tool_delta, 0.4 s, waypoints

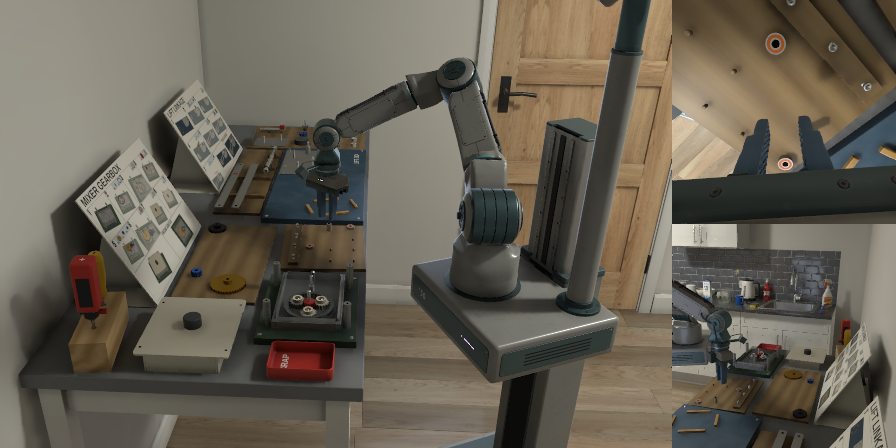R -18 759 1631, 1 100 0, -75 0 67, 27. Base. Camera 842, 0 44 90, 100 -1 0

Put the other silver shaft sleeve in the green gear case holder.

R461529512500500512500
